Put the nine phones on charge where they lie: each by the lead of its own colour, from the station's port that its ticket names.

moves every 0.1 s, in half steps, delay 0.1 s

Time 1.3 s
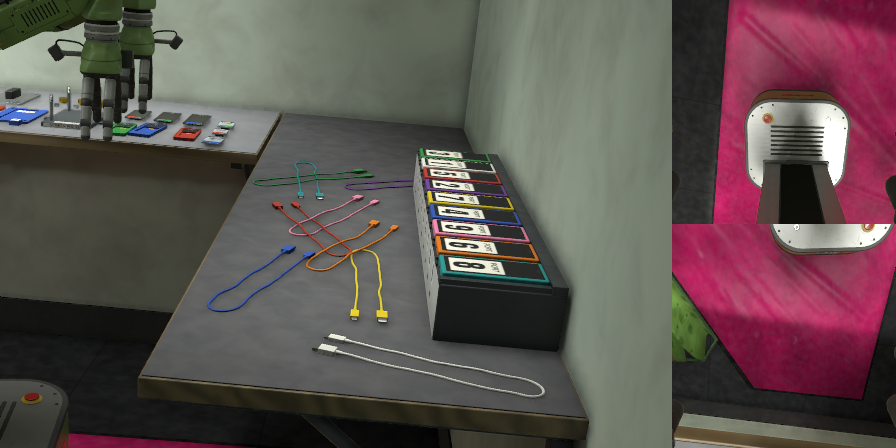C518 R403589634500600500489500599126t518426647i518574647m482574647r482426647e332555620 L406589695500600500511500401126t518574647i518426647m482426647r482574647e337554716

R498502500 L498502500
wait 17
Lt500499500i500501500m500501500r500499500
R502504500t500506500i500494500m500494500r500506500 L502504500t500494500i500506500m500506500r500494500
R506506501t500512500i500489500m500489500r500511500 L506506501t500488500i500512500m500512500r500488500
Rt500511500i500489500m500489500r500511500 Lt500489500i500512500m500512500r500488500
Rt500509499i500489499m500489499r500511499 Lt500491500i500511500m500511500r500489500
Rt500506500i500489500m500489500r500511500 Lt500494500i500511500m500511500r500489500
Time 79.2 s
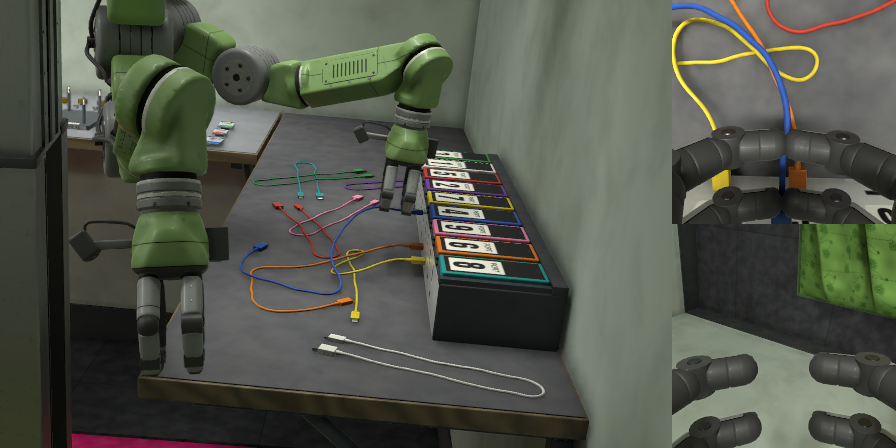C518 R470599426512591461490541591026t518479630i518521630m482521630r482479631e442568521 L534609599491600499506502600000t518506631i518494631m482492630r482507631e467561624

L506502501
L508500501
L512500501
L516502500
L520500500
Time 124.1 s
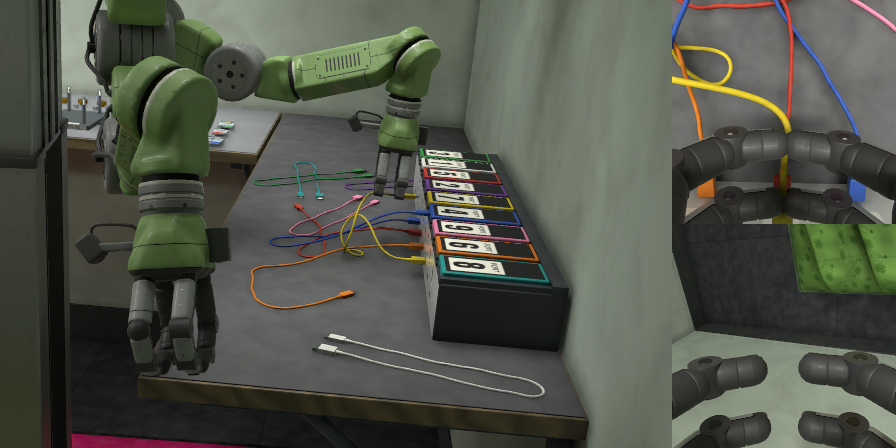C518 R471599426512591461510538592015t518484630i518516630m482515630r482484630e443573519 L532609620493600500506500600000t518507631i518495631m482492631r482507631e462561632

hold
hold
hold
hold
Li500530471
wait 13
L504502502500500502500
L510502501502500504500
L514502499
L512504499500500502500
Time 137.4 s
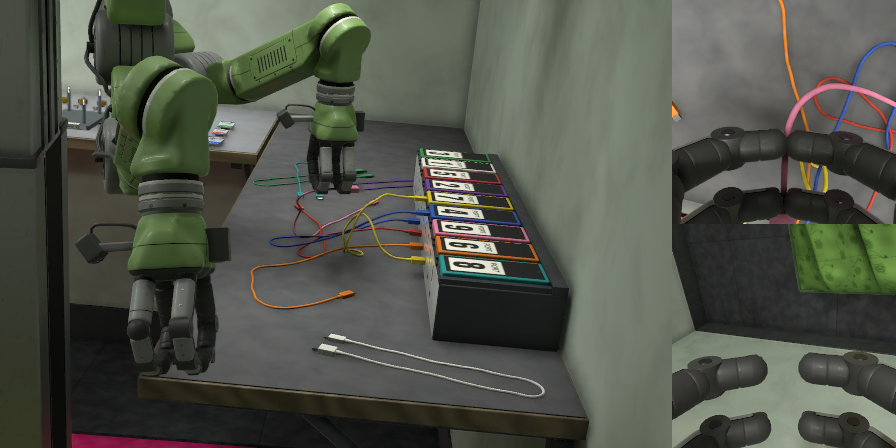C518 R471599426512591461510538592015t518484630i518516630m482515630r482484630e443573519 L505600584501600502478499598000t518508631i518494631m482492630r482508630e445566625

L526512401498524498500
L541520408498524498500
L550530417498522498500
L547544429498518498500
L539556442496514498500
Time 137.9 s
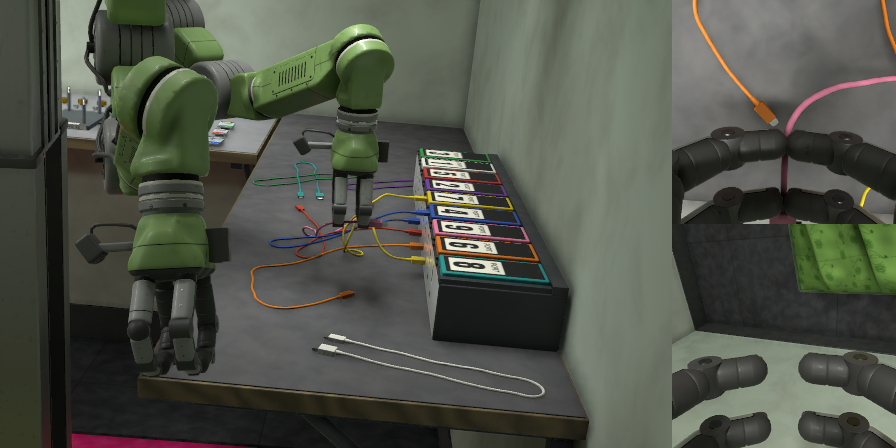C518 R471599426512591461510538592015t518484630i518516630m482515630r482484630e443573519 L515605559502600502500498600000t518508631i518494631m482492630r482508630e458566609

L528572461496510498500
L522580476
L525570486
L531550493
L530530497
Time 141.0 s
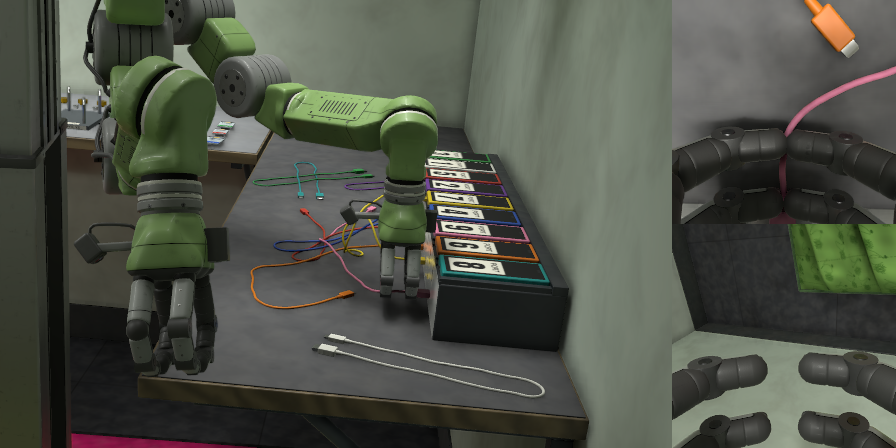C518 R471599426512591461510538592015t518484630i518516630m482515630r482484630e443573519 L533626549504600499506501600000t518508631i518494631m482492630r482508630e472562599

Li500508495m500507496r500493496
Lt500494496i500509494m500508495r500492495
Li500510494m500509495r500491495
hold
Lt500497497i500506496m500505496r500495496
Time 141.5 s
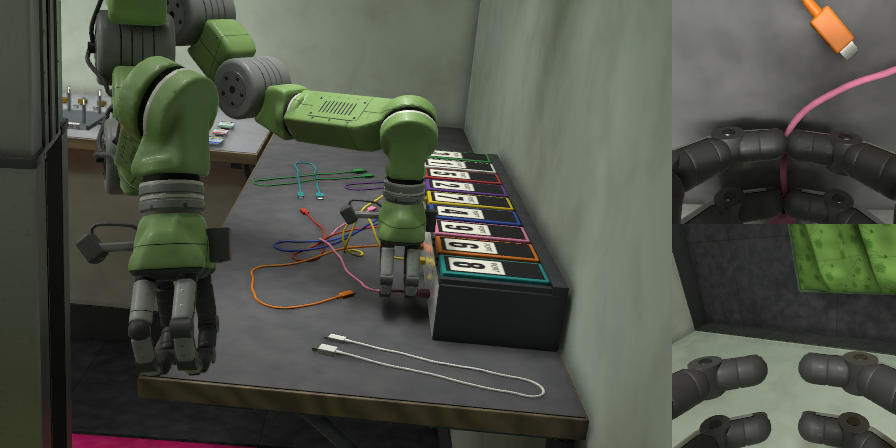C518 R471599426512591461510538592015t518484630i518516630m482515630r482484630e443573519 L533626549503600499506501600000t518508631i518494631m482493631r482508630e471562600

Lt500503499i500497499m500498499r500502499
Lt500507500i500491500m500493500r500507500
Lt500508500i500490500m500492500r500508500
Lt500507501m500493501r500507501
Lr500503500
Lt501500500i500499500m500499500
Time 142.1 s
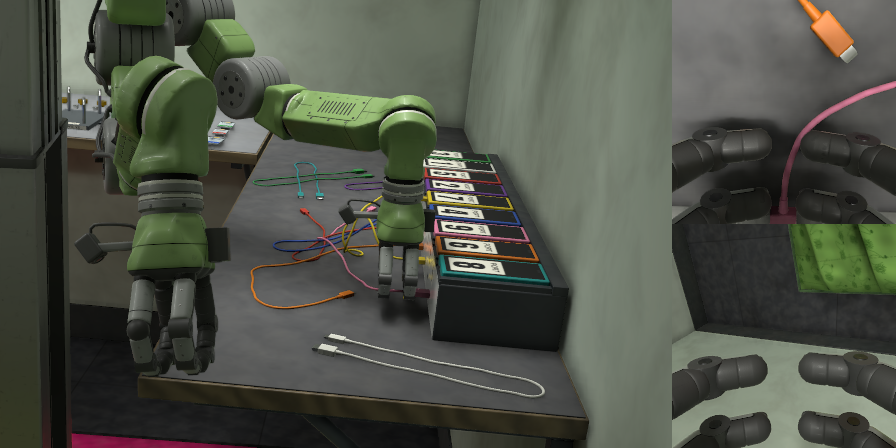C518 R471599426512591461510538592015t518484630i518516630m482515630r482484630e443573519 L532626549503600499506501600016t518516631i518485630m482485630r482515630e471562600

Lt500499500
L498496500
L496490500
L488478503
L481464508
L468456521500500502500
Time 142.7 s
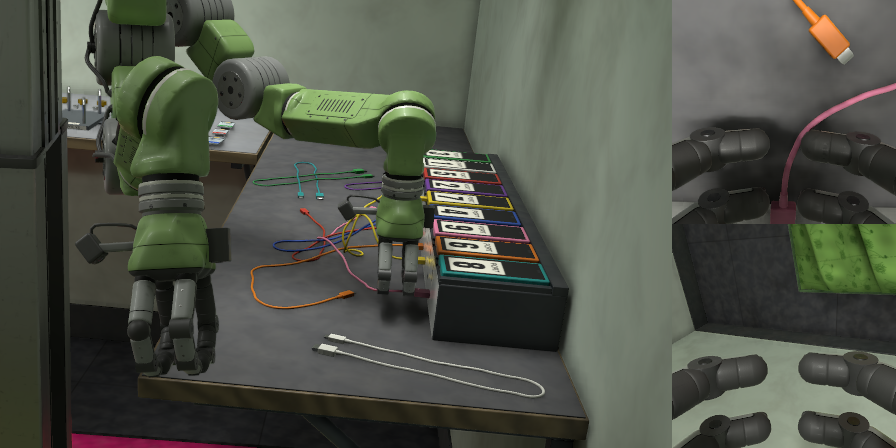C518 R471599426512591461510538592015t518484630i518516630m482515630r482484630e443573519 L532624549503600499506501600016t518516631i518484630m482485630r482516630e470563600

L459454536500500504500
L460448544
L466442546502500504500
L476440543502504504500
L486440544502508504500
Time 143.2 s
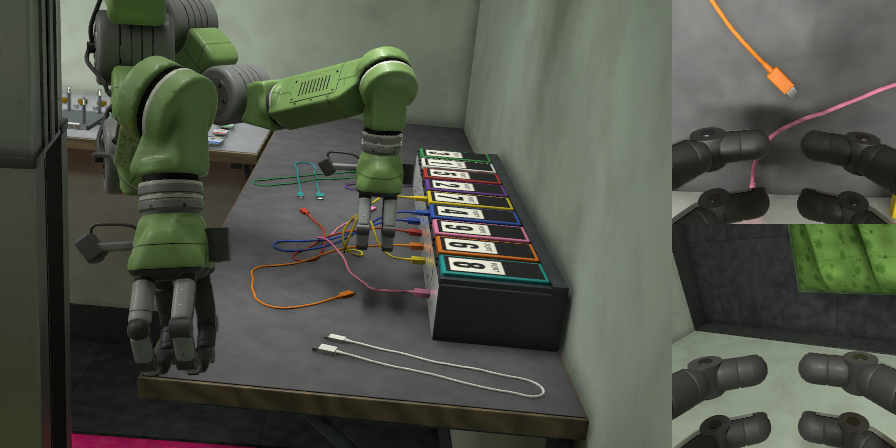C518 R471599427512591461510538592015t518484630i518516630m482515630r482484630e443573519 L522609558502600499506501600016t518516631i518484630m482485630r482516630e463567607

L490456561502516502500
L488478582502524502500
L486494598502530502500
L486500604502532502500
L485504608502534500500
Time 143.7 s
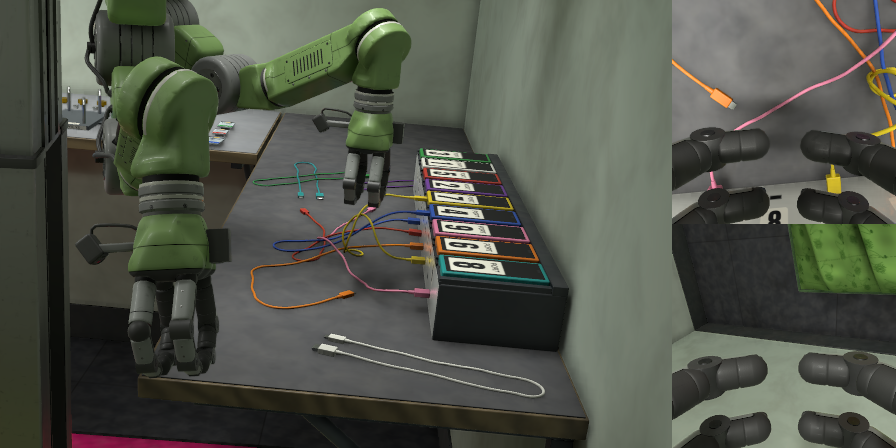C518 R471599426512591461510538592015t518484630i518516630m482515630r482484630e443573519 L519599576501600499523501597016t518516631i518484630m482485630r482516630e458565617

L486504608502534500500
L486504608502532502500
L486504606502532502500
L486504606502534500500
L488504608502534500500
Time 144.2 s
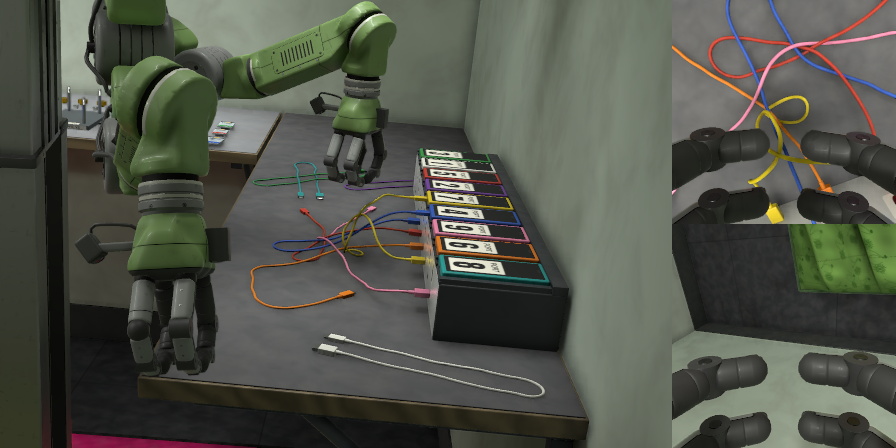C518 R471599426512591461510538592015t518484630i518516630m482515630r482484630e443573519 L516599605500600499551501586016t518516631i518484630m482485630r482516630e447564630

L489504610502532500500
L488504608502532500500
L490504607502534500500
L490504607502534500500
Re500500498 L488504608502532500500e487468513
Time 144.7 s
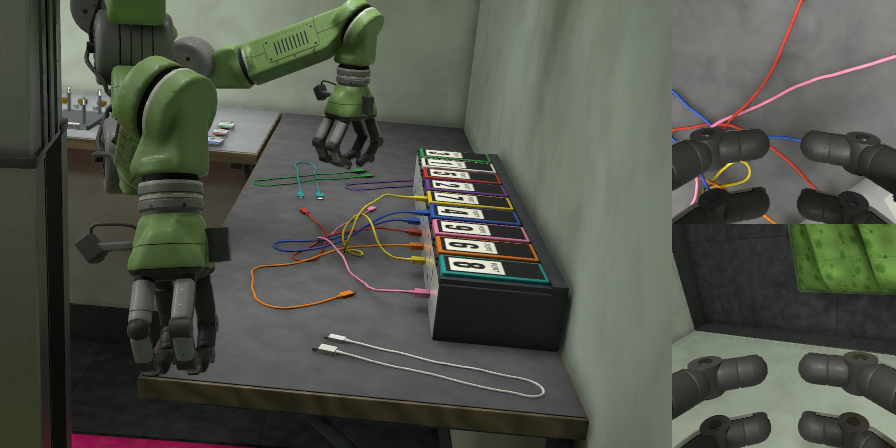C518 R471599427512591461510538592015t518484630i518516630m482515630r482484630e443573519 L513599633501600499575500566016t518516631i518484630m482485630r482516630e439561637

Re500502498 L486504606502532500500e491470513
L482504606502532500500e497490514
L478506605504532500500e501500514
L478512601504532500500
L479524594502530500500
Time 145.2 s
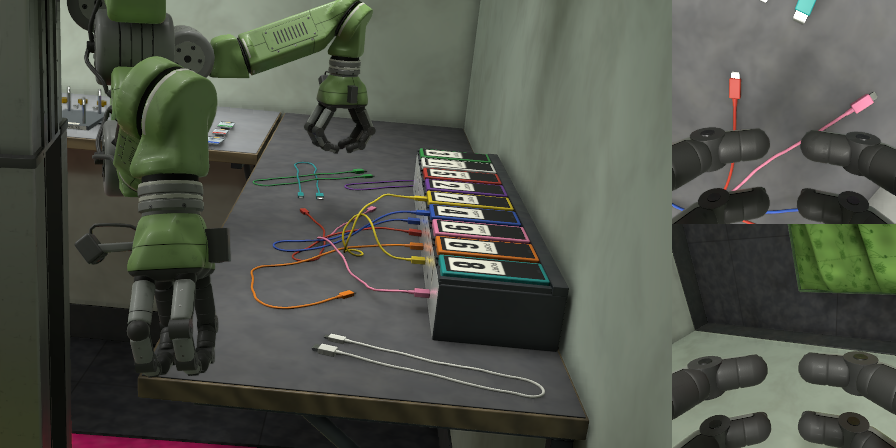C518 R471599426512591461510538592015t518484630i518516630m482515630r482484630e443574519 L509600662501600499592500540016t518516631i518484630m482485630r482516630e438558641

L480544584502526500500
L479562576502524500500
L483574572502522500500
L484576566502520500500
L487566556502516500500
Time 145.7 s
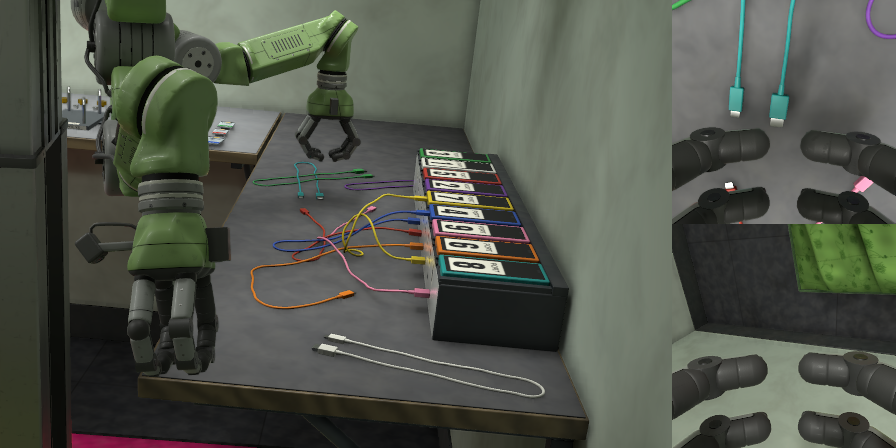C518 R471599427512591461510538592015t518484630i518516630m482515630r482484630e443574519 L504612684500600499599500516016t518516631i518484630m482485630r482516630e439561645

L490550541502512500500
L494528523502508498500
L497510506
hold
hold
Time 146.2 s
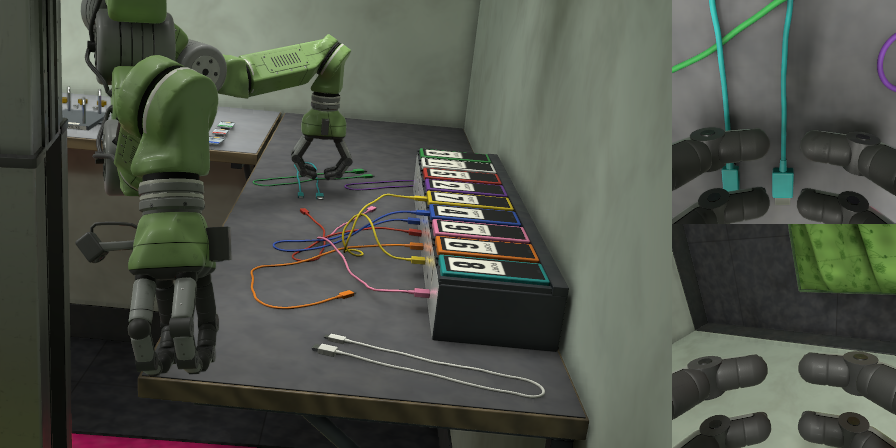C518 R471599427512591461510538592015t518484630i518516630m482515630r482484630e443574519 L502623693500600499600500506016t518516631i518484630m482485630r482516630e440564648

Re501508494 L498514500e500512500
L498526502
L498532504500498500500
L498532504
L496530500
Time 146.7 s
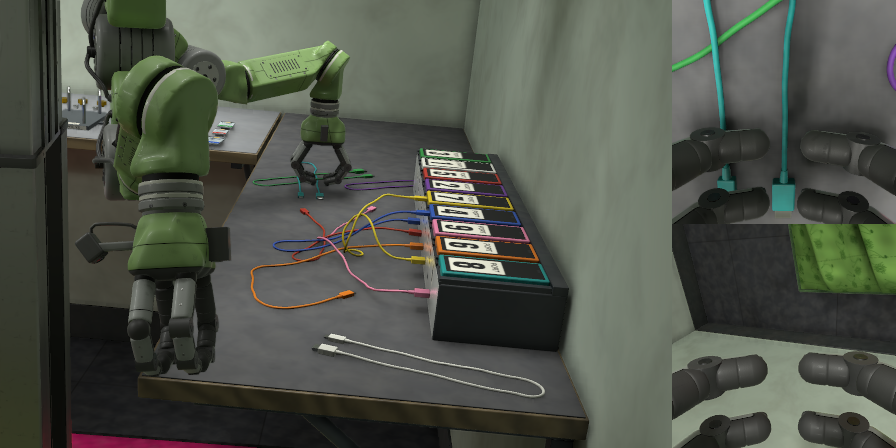C518 R471599427512591461510538592015t518484630i518516630m482515630r482484630e443575518 L502627693500600500600500506016t518516631i518484630m482485630r482516630e440567648

L498520500502500500500
L500514500
L498510500
L498506500
L498506500
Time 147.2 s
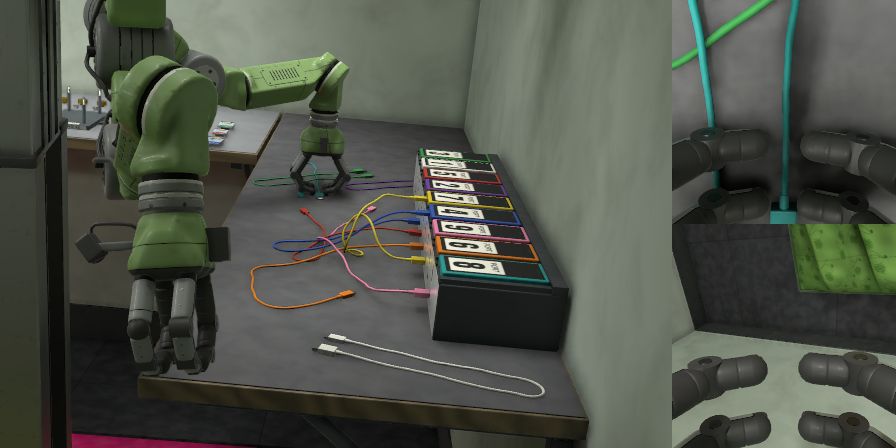C518 R471599427512591461510538592015t518484630i518516630m482515630r482484630e443575518 L502632694500600501600500507016t518516631i518484630m482485630r482516630e440568648

hold
Lm500499501
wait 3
Lt501499499
Lt500495500i500505500m500504501r500496501
Lt500495500
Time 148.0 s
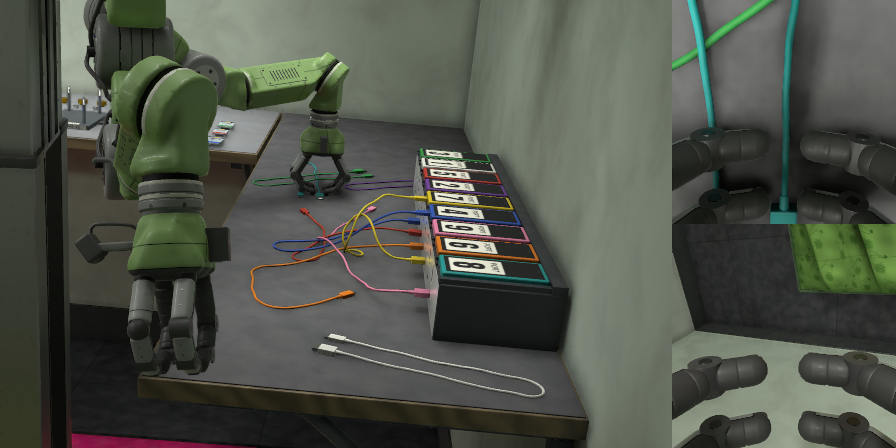C518 R471599427512591461510538592015t518484630i518516630m482515630r482484630e443575518 L502632694500600500600500506015t518516631i518484630m482485630r482516630e440568648

Lt500496500i500505500m500504500r500495500
Lt500496500i500505500m500505500r500495500
Li500505500m500505500r500495500
Lt500497500i500505500m500505500r500495500
Lt500496500i500505500m500505500r500495500
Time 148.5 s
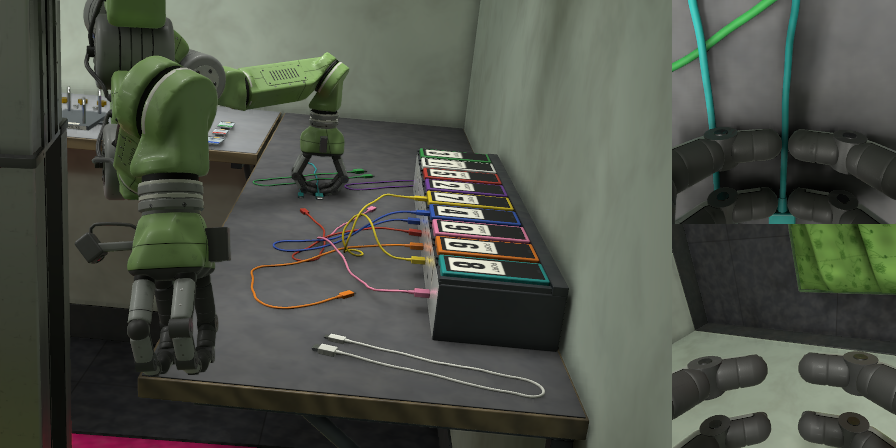C518 R471599427512591461510538592015t518484630i518516630m482515630r482484630e443575518 L502632694500600500600500506002t518509631i518491631m482490631r482510631e440568648

Lt500496500i500505500m500500499r500500499
Lt500495500i500506500
Lt500499499i500503499m500503499r500497499
Lt500496496i500507495m500507497r500493497
Lr500492497
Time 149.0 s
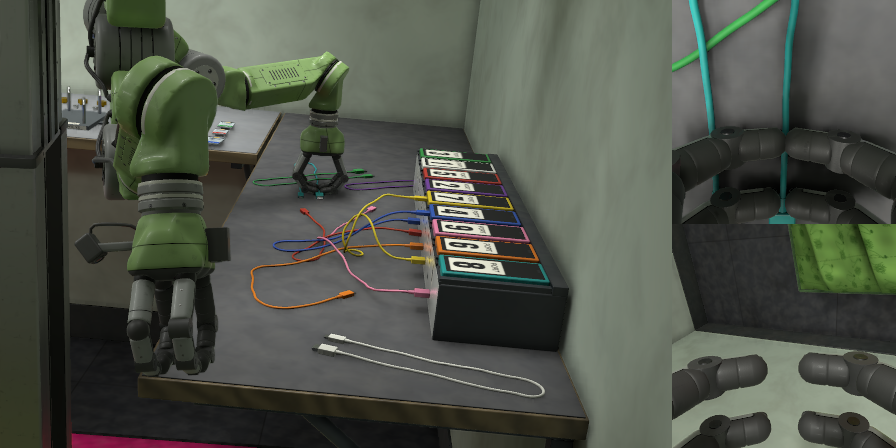C518 R471599426512591461510538592015t518484630i518516630m482515630r482484630e443575518 L502632694501600501600499507000t518507632i518493632m482491630r482509631e440568648

L498500500
L498494500
L498486500
L498480500
L498478500
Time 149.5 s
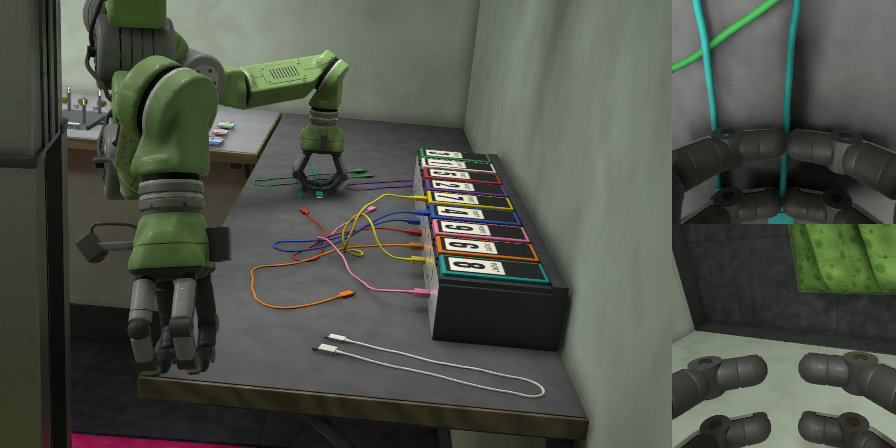C518 R471599427512591461510538592015t518484630i518516630m482515630r482484630e443575518 L502630694500600500600500507000t518508631i518494631m482492631r482507631e440568648

L498478500
L498486500
hold
hold
L500500496
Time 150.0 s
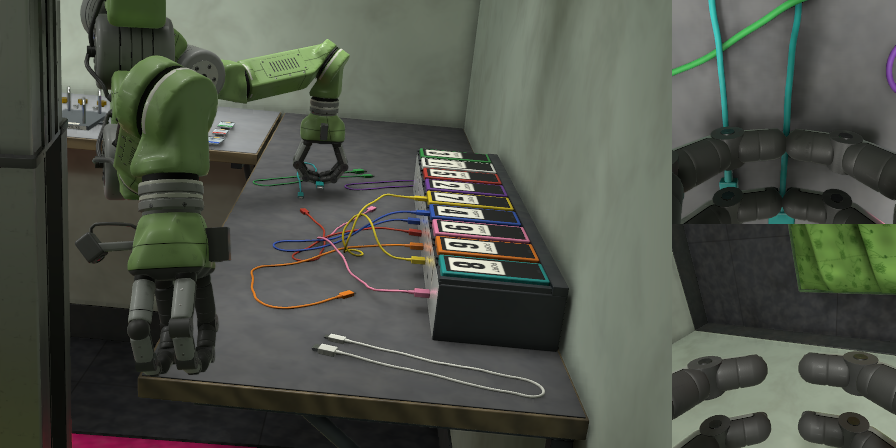C518 R471599427512591461510538592015t518484630i518516630m482515630r482484630e443575518 L502625693500600501600500507000t518508631i518494631m482492631r482507631e440566648

L502490478498492500500
L506478455498484500500
L512466435500476500500
L516460418500470500500
L521454409498468498500
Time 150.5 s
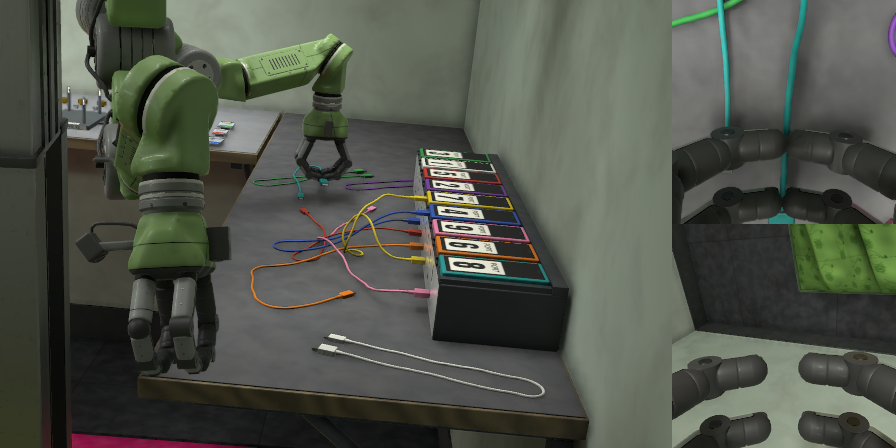C518 R471599427512591461510538592015t518484630i518516630m482515630r482484630e443575518 L504621685500600500598500518000t518508631i518494631m482492631r482507631e438566645

L525454409498468498500
L527456411498468500500
L527456411496466500500
L521456409496466498500
L513458408498468498500
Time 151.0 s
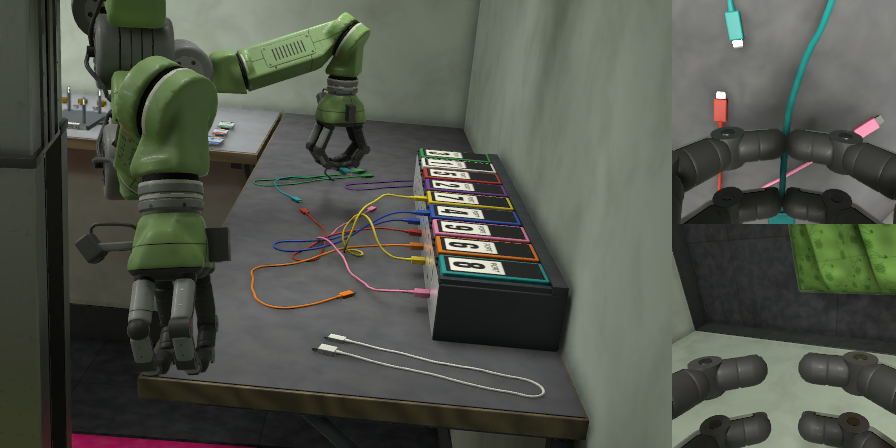C518 R471599427512591461510538592015t518484630i518516630m482515630r482484630e443575518 L510608660501600500588499547000t518508631i518494631m482492631r482507631e437564640

L497468406498468498500
Re500500498 L483476405496466498500e481488488
L476488404496468498500e481492488
L476498400498468500500e483498490
L480502397498466500500e493498491
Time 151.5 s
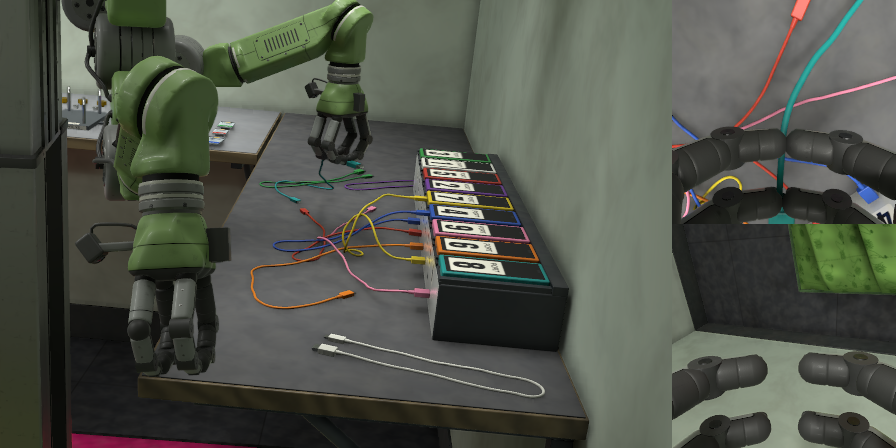C518 R471599426512591461510538592015t518484630i518516630m482515630r482484630e443575518 L509599634503600500570498572000t518508631i518494631m482492631r482507631e435562637

L486502397498466498500e501496490
L492504396498468498500e513498485
L496504398498468500500
L504502397498468498500
L514500396498468498500e546496461
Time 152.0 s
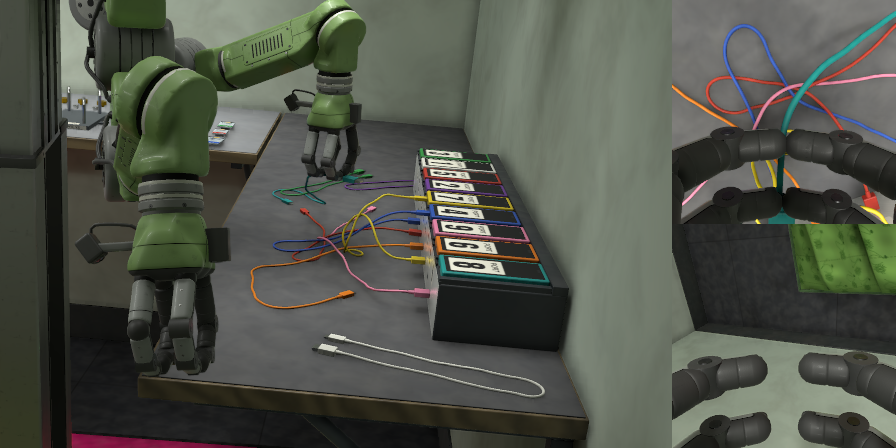C518 R471599426512591461510538592015t518484630i518516630m482515630r482484630e443575518 L506599605504600501544497590000t518508631i518494631m482492631r482507631e436562633

L529502403498468498500e554490453
L539504408498468498500
L546510417498468498500
L549518429498472498500
L539544446498482498500
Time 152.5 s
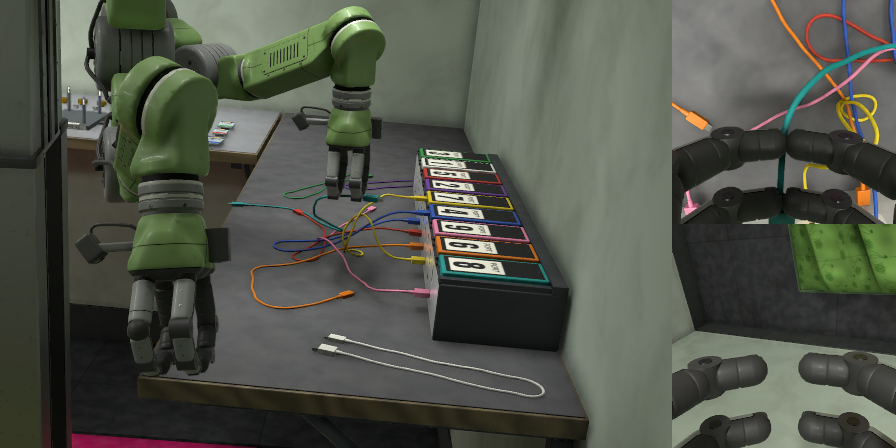C518 R471599426512591461510538592015t518484630i518516630m482515630r482484630e443576518 L514600579504600503515497599000t518508631i518494631m482492631r482507631e451561619

L525570463498490498500
L514586477
L515588486
L523572494
L530554497
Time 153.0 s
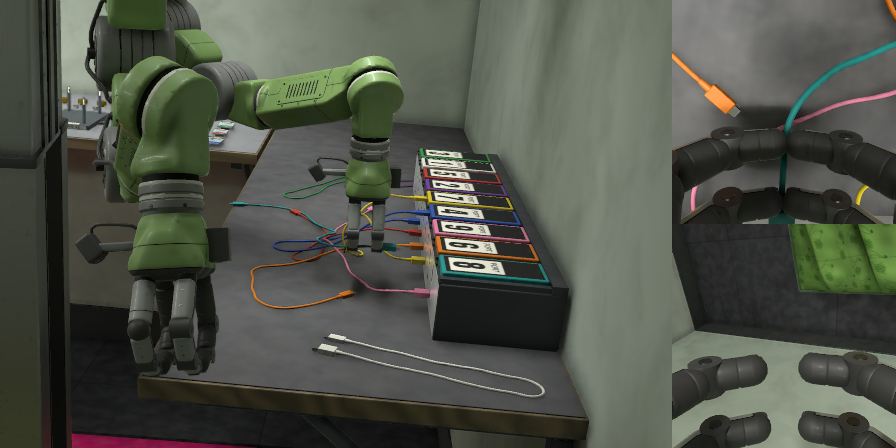C518 R471599426512591461510538592015t518484630i518516630m482515630r482484630e443576518 L521618568504600503505496600000t518508631i518494631m482492631r482507631e458568613

L530532499
L524516502498500498500
L512506503
hold
hold
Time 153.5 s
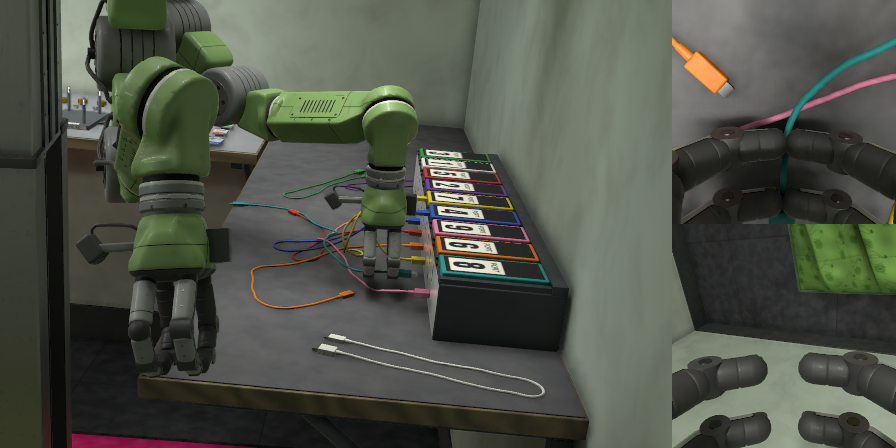C518 R471599426512591461510538592015t518484630i518516630m482515630r482484630e443576518 L528626567505600502505497600000t518508631i518494631m482492631r482507631e462568611

L498502502
hold
L502502502
L508502501
L512504501
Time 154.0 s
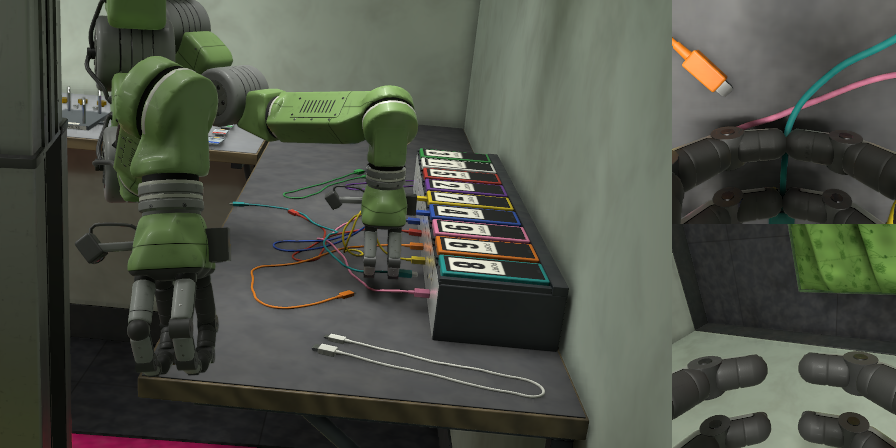C518 R471599426512591461510538592015t518484630i518516630m482515630r482484630e443576518 L528626567505600502505498600000t518508631i518494631m482492631r482507631e462568611

L512504501
L510502503
L508500501
L508500501
L510500501
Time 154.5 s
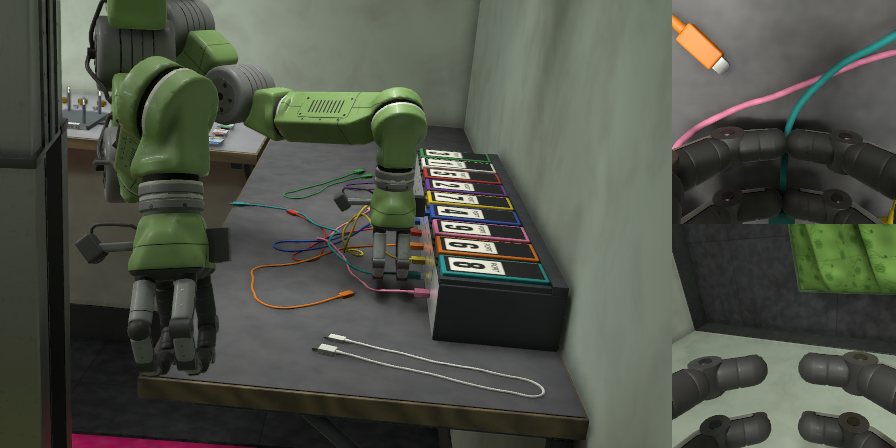C518 R471599426512591461510538592015t518484630i518516630m482515630r482484630e443576518 L531626567505600502505498600000t518508631i518494631m482492631r482507631e465567610

L514500501
L516500500
L518500500
L520500500
L516500500
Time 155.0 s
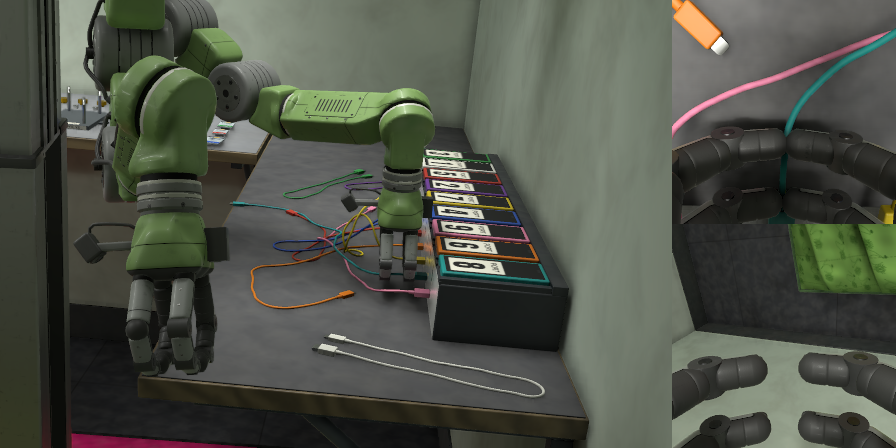C518 R470599426512591461510538592015t518484630i518516630m482515630r482484630e443576518 L534626567505600502505498600000t518508631i518494631m482492631r482507631e468566609

L512500501m500506497r500494497
L506500501
L498500502
L494500503
hold
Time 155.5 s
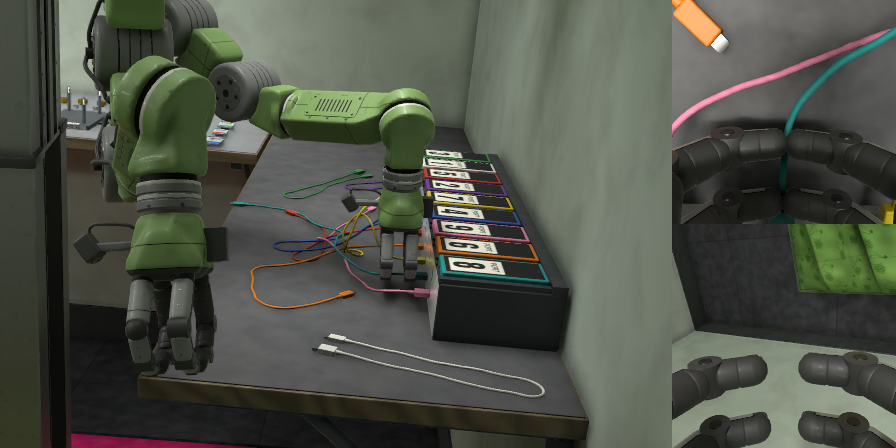C518 R470599426512591461510538592015t518484630i518516630m482515630r482484630e443576518 L534626567505600502505498600000t518508631i518494631m482492631r482507631e467566609

hold
hold
Lt500497498i500505497m500505497r500495497
L496502500t500501498i500500498m500500498r500501498
Lt500506499i500493499m500495499r500506499
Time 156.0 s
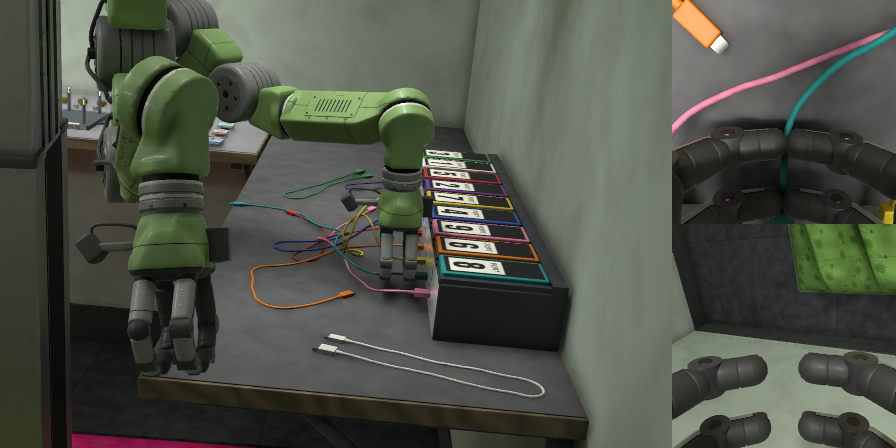C518 R471599426512591461510538592015t518484630i518516630m482515630r482484630e443576518 L534626567505600502505498600000t518508631i518494631m482492631r482507631e467566609

Lt500507500i500491500m500493500r500508500
Lt500507501i500491501m500493501r500508501
Lt500503501r500504501
Lt500501500i500498500
hold
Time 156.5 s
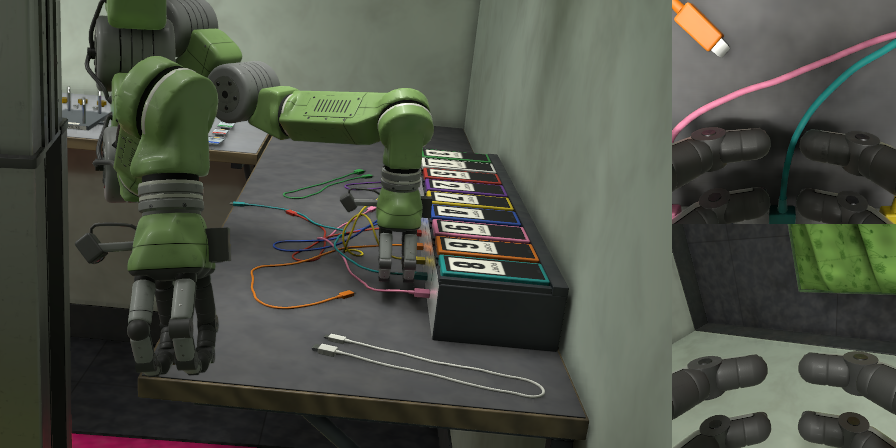C518 R471599426512591461510538592015t518484630i518516630m482515630r482484630e443576518 L534626567505600502505498600015t518516631i518484631m482484631r482515631e467566609

L498500502
L496496502
L492486501
L486472501
L474460499498500502500
L459450490498500504500
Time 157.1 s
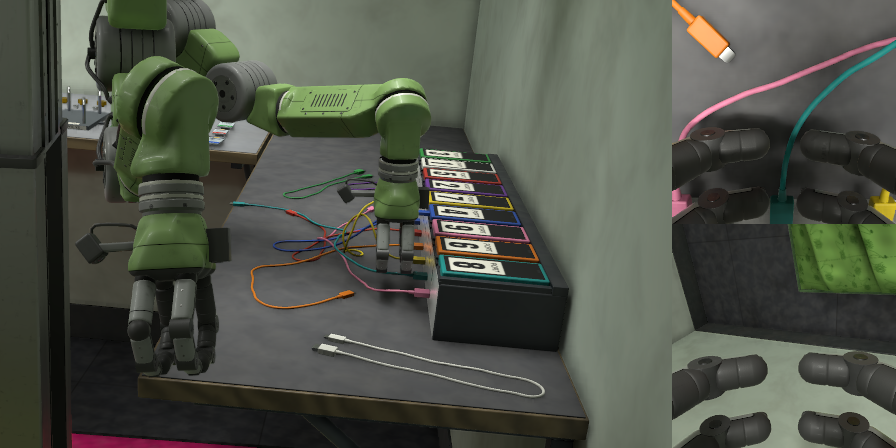C518 R471599426512591461510538592015t518484630i518516630m482515630r482484630e443576518 L531622567505600502505498600015t518515631i518484631m482484631r482515631e466566610

L454442486498498504500
L458434484499498506500
L466434485499494506500
L475440486498484504500
L476456482500468502500
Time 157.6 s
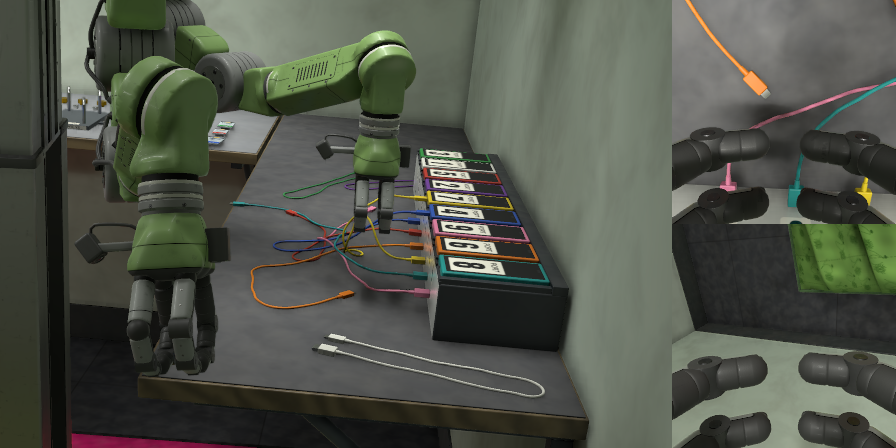C518 R471599426512591461510538592015t518484630i518516630m482515630r482484630e443576518 L521605563501600500501500600015t518515631i518484631m482484631r482515631e462562609

L471478475500454502500
L467492471500446500500
L463500469500442500500
L463504471498444500500e489500489
L467510473498448500500e487500491
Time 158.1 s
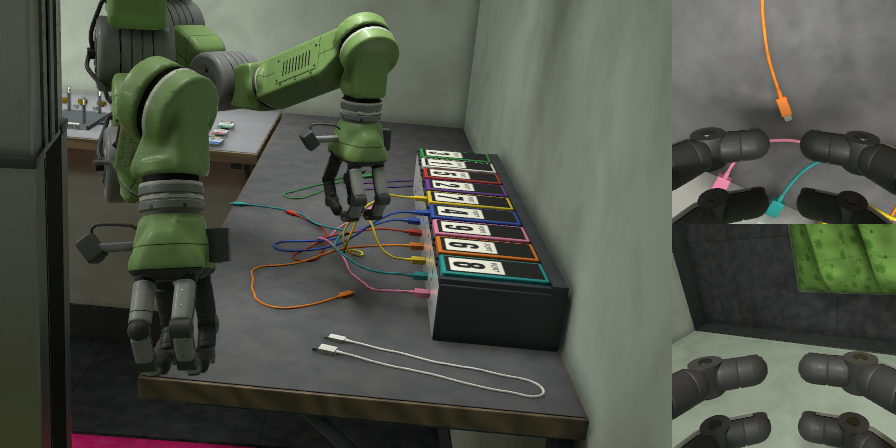C518 R471599426512591461510538592015t518484630i518516630m482515630r482484630e443576518 L513600555501600500456500590015t518515631i518484631m482484631r482515631e460562606

L474526478500458500500
L483550488500472500500
L491566495498486500500
L496578498
L498574500
